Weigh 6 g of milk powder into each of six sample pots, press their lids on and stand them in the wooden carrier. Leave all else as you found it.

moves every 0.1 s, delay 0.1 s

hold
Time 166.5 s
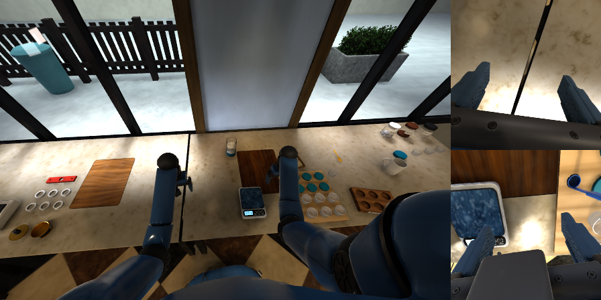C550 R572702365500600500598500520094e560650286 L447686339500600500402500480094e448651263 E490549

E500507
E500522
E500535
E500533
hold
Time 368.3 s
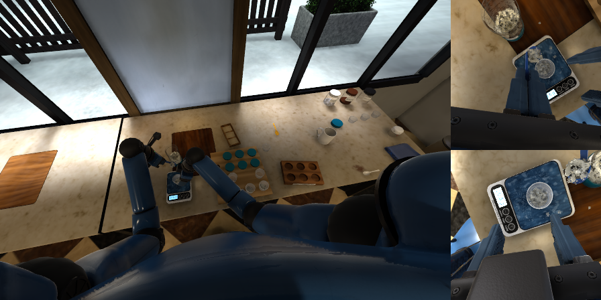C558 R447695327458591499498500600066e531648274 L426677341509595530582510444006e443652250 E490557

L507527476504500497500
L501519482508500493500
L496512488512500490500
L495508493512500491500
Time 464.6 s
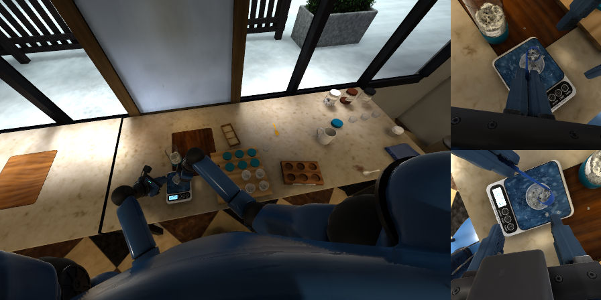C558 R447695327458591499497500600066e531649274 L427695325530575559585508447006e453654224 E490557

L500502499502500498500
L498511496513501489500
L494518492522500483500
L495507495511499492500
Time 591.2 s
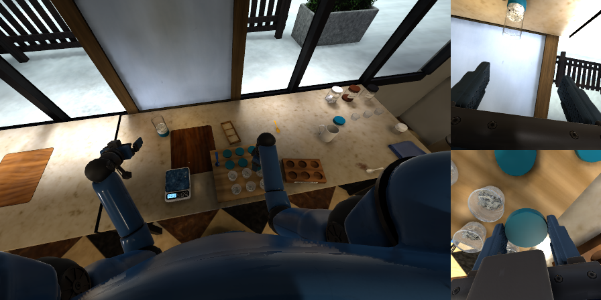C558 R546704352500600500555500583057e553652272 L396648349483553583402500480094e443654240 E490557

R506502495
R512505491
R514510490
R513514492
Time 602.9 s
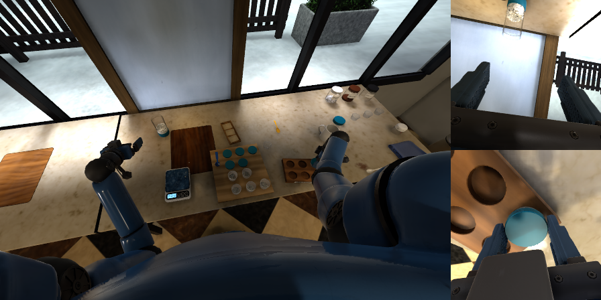C558 R634713363500600500555500583064e589632301 L396648349483553583402500480094e443654240 E490557

hold
R500494499
R500486499
R494479500
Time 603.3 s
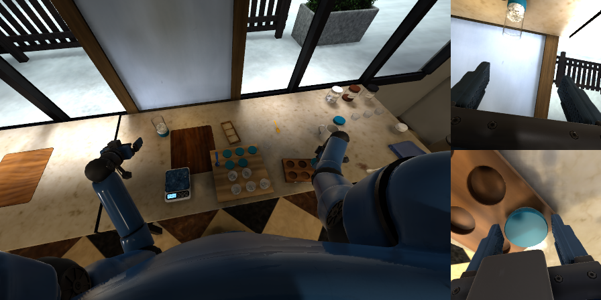C558 R634713363500600500555500583068e589632300 L396648349483553583402500480094e443654240 E490557

R482474500
R468478501
R455490501
R446500501
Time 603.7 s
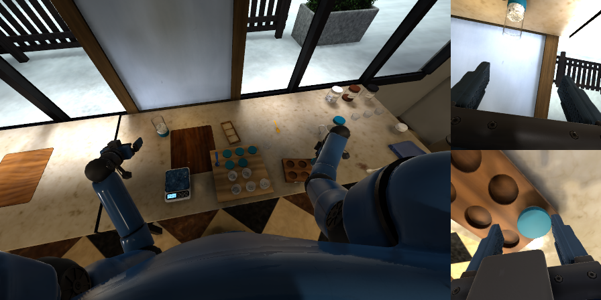C558 R629704363500600500555499583068e583638296 L396648349483553583402500480094e443654240 E490557

R444502502
R445502502
R446502501
R446502501
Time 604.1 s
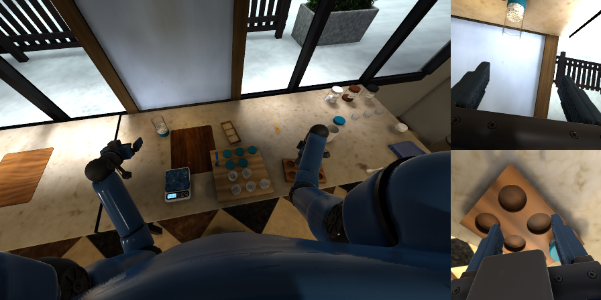C558 R603703363501600500555499583068e571645290 L396648349483553583402500480094e443654240 E490557

R446502502
R446502502
R445502501
R445501501
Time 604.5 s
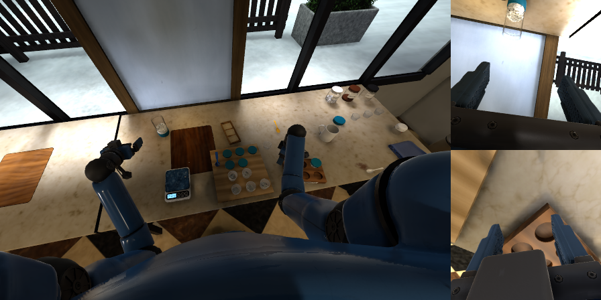C558 R582704363501600500555500583068e562648285 L396648349483553583402500480094e443654240 E490557

R446501501
R446502502
R446502502
R447501502
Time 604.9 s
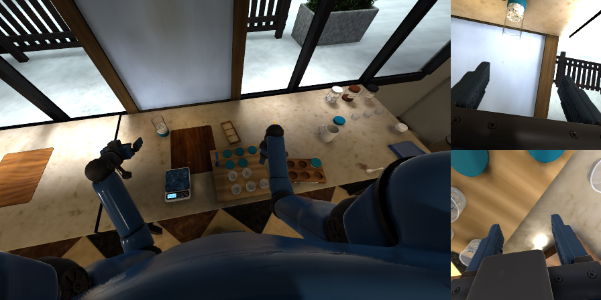C558 R557705364501600500555500583068e554649284 L396648349483553583402500480094e443654240 E490557

R448501501
R456501501
R469501501
R482500501
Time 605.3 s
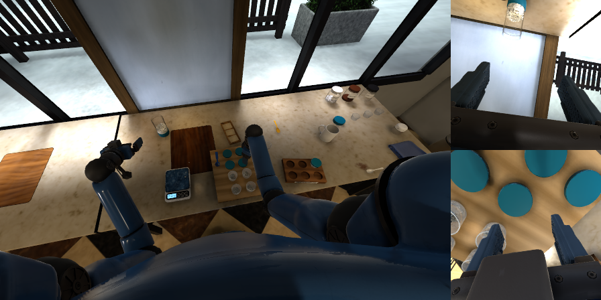C558 R532706364501600500555500583068e548648285 L396648349483553583402500480094e443654240 E490557

hold
hold
hold
hold
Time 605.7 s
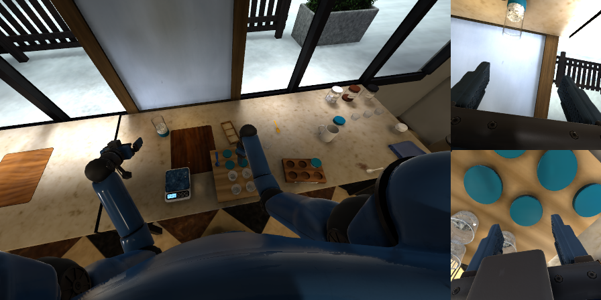C558 R528706364500600500555500583068e546647286 L396648349483553583402500480094e443654240 E490557

R500507500
R500515500
R500523500
R500527500
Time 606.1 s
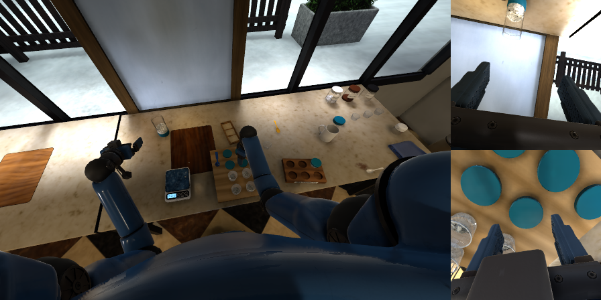C558 R528709364500600500555500583068e546647286 L396648349483553583402500480094e443654240 E490557

R500524500
R500518500
R500509500
R500502499
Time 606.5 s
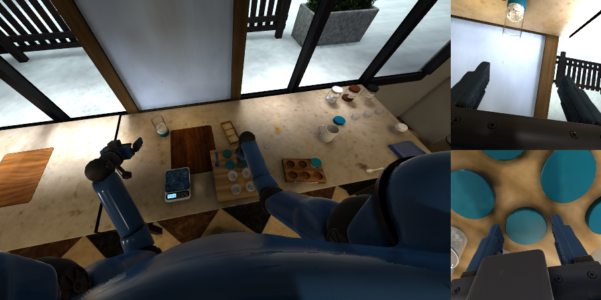C558 R528719364500600500555500583068e546647287 L396648349483553583402500480094e443654240 E490557

hold
R500500499
R500500500500500500460
R500500500500500500460
R500500500500500500460
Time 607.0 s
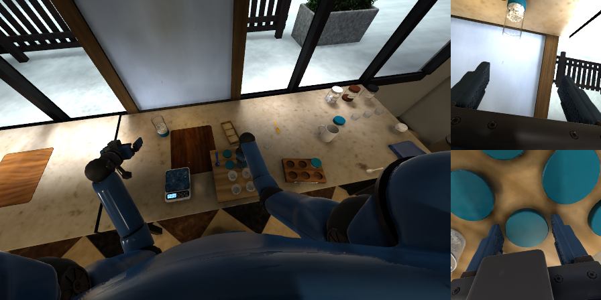C558 R528720364500600500555500583068e546647287 L396648349483553583402500480094e443654240 E490557

hold
hold
R500499500500500500460
R500499500500500500490
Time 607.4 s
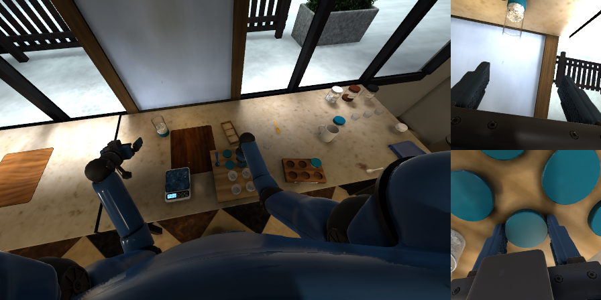C558 R528720364500600500555500583057e546647287 L396648349483553583402500480094e443654240 E490557

R500500500500500500490
R500500500500500500490
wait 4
R500492500
R500483499
R500470497
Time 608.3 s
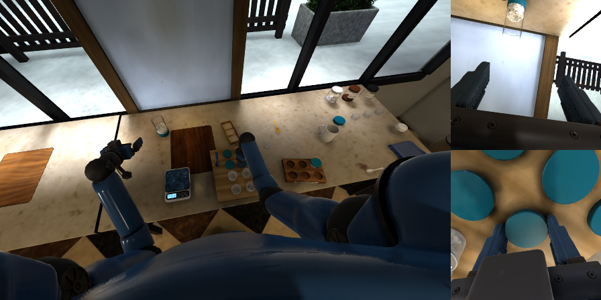C558 R528719364500600500555500583057e546647287 L396648349483553583402500480094e443654240 E490557

R499462491
R497471476
R495486463
R495495466
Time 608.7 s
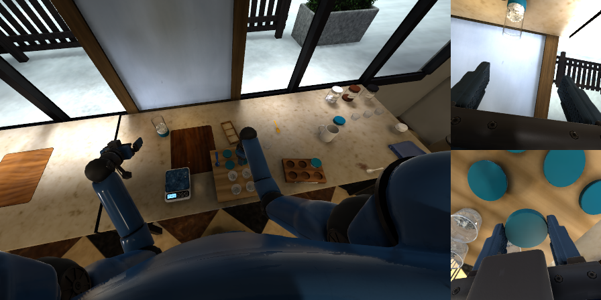C558 R527706359500600500555500583057e547649281 L396648349483553583402500480094e443654240 E490557

R497499477
R499501489
hold
hold
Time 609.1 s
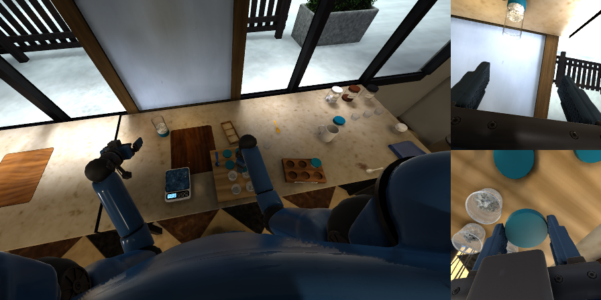C558 R526705349500600500555500583057e548652272 L396648349483553583402500480094e443654240 E490557

hold
R505501496
R510504493
R513509491
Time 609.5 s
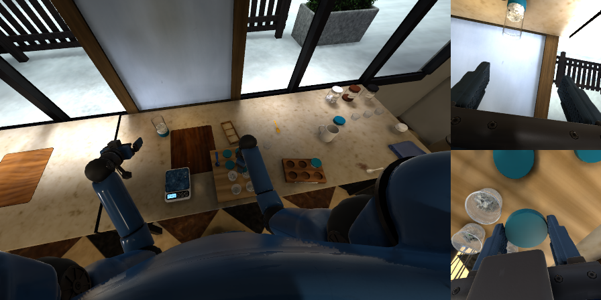C558 R526705348500600500555500583057e549652271 L396648349483553583402500480094e443654239 E490557

R514512491
R509512494
R503509498
R500507500
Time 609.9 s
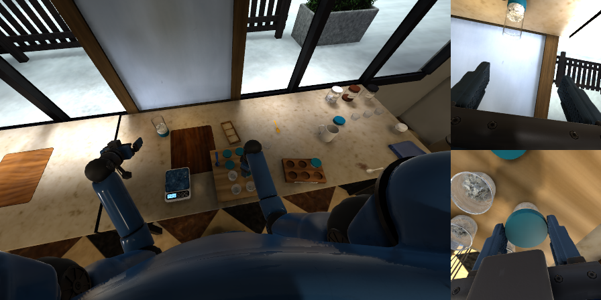C558 R532710345500600500555500583057e551653267 L396648349483553583402500480094e443654240 E490557

R499506500500500500510
R500503500500500500508
hold
hold
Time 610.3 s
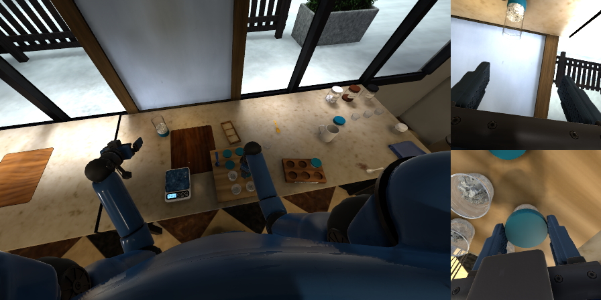C558 R532712345500600500555500583057e551653267 L396648349483553583402500480094e443654240 E490557

hold
hold
hold
R500496500
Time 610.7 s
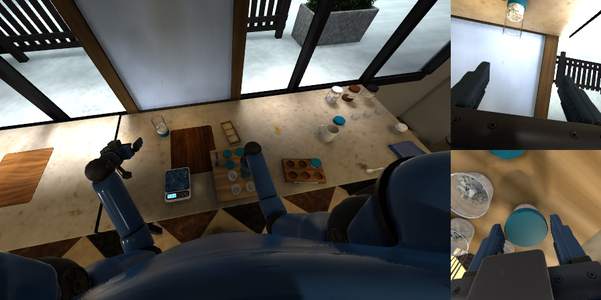C558 R532712345500600500555500583065e551653267 L396648349483553583402500480094e443654240 E490557

R500493500
R500491499
R500492499
R500495500
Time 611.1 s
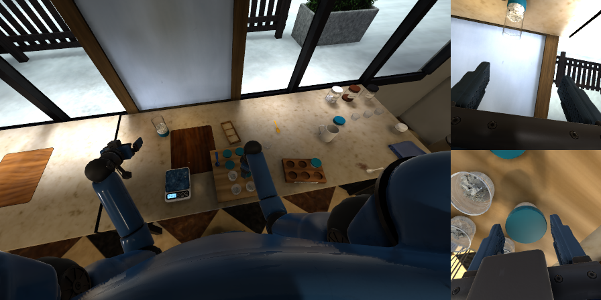C558 R532710344500600500555500583065e551653267 L396648349483553583402500480094e443654240 E490557

hold
hold
R500500500500500500475
hold
hold
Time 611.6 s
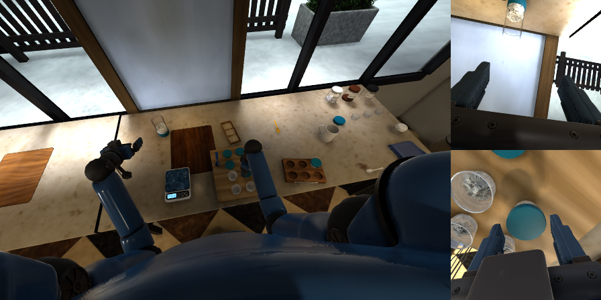C558 R532708344500600500555500583065e551653267 L396648349483553583402500480094e443654240 E490557

hold
hold
hold
hold
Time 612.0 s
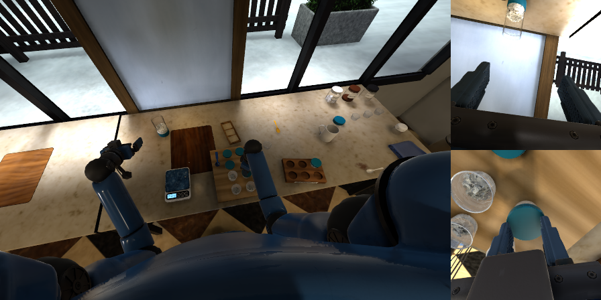C558 R532708345500600500555500583040e551653267 L396648349483553583402500480094e443654240 E490557

R500503500
R500507500
R500509499
R500508499
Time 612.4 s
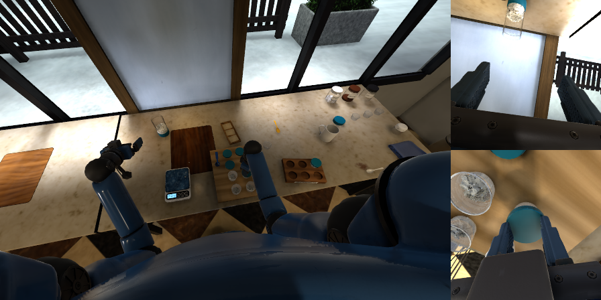C558 R532710345500600500555500583040e551653267 L396648349483553583402500480094e443654240 E490557

R500511499
R500513499
R501513499
hold
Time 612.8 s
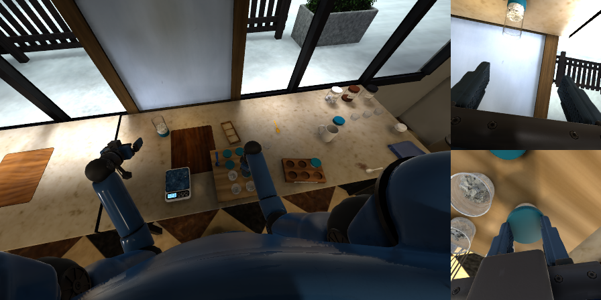C558 R532711346500600501555499583040e551653268 L396648349483553583402500480094e443654241 E490557

hold
R501508499
R501504499
R501499499
R500496499500500500526
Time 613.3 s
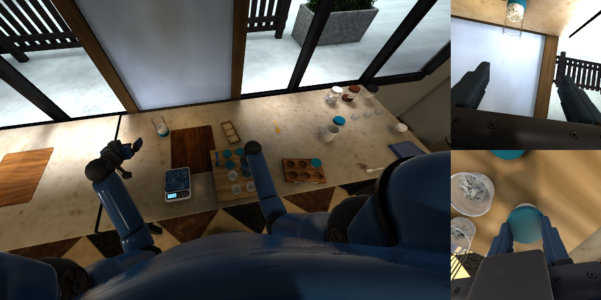C558 R532710345500600500555500583040e551653268 L396648349483553583402500480094e443654240 E490557

R500495499
R500497499
hold
hold
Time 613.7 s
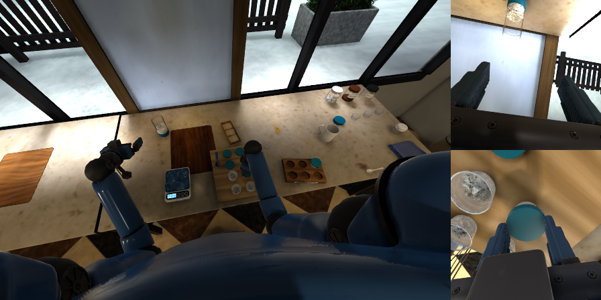C558 R532709344500600500555500583057e551653267 L396648349483553583402500480094e443654240 E490557

hold
hold
R500503500
R500506500
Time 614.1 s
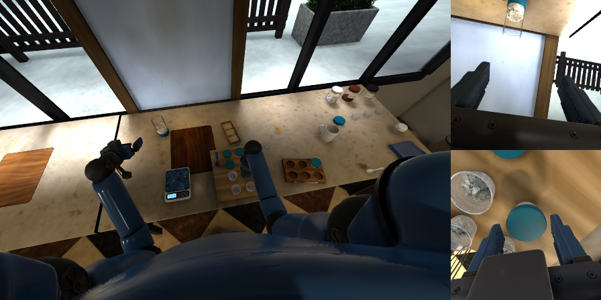C558 R532709344500600500555500583066e551653267 L396648349483553583402500480094e443654240 E490557

R500507500
R500506500
R500504500
hold
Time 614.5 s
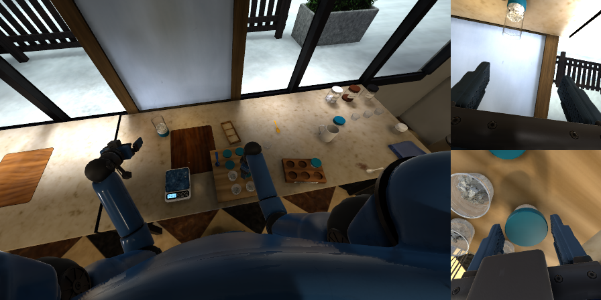C558 R532712345500600500555500583066e551653267 L396648349483553583402500480094e443654240 E490557

hold
R500499500500500500460
R500500500500500500460
R500500500500500500460
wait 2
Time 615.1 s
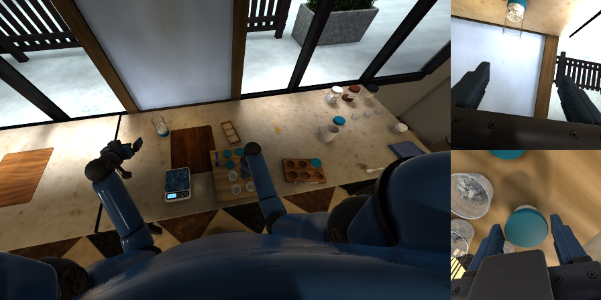C558 R532713345500600500555500583060e551653267 L396648349483553583402500480094e443654240 E490557

R500500499500500500490
R500500499500500500490
R500500500500500500490
hold
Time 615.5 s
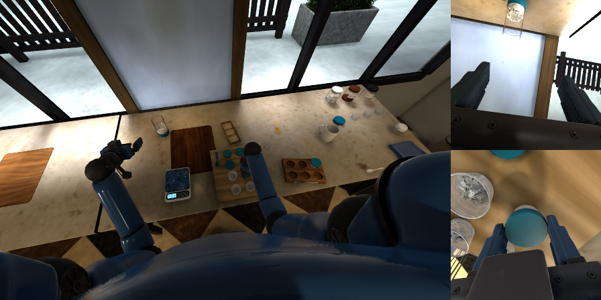C558 R532713344500600500555500583057e551653267 L396648349483553583402500480094e443654240 E490557

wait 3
R500493500
R501485500
R503473500
R507465501
